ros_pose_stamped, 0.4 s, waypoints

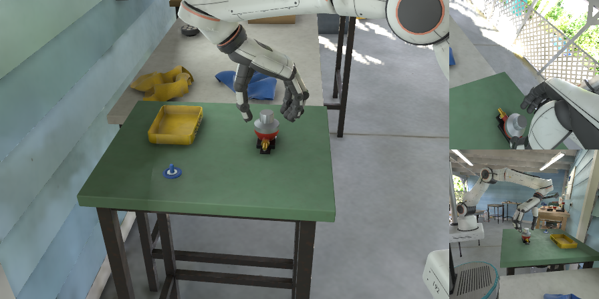R 412 -468 946, -1 1 -100, -100 -9 1, 69, tips 21 21 176, 30 111 178, 6 112 178, -18 113 173, -39 115 155. Camera 602 472 1458, -8 -84 -54, -99 12 -4
pose: {position: {x: 0.4125, y: -0.4683, z: 0.9455}, orientation: {x: -0.740, y: 0.673, z: 0.005, w: 0.001}}
gripper: {position: 0.0689}
thumb: {thumb_x: 0.0212, thumb_y: 0.0214, thumb_z: 0.1763}
index: {index_x: 0.0297, index_y: 0.1113, index_z: 0.1782}
middle: {middle_x: 0.0057, middle_y: 0.1119, middle_z: 0.1779}
ring: {ring_x: -0.0176, ring_y: 0.1127, ring_z: 0.1727}
little: {little_x: -0.0390, little_y: 0.1151, little_z: 0.1550}

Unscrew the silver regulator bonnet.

pose: {position: {x: 0.4123, y: -0.4685, z: 0.9175}, orientation: {x: -0.740, y: 0.672, z: 0.005, w: 0.000}}
gripper: {position: 0.0555}
thumb: {thumb_x: 0.0213, thumb_y: 0.0283, thumb_z: 0.1763}
index: {index_x: 0.0297, index_y: 0.1053, index_z: 0.1782}
middle: {middle_x: 0.0057, middle_y: 0.1068, middle_z: 0.1779}
ring: {ring_x: -0.0176, ring_y: 0.1076, ring_z: 0.1727}
little: {little_x: -0.0390, little_y: 0.1106, little_z: 0.1550}
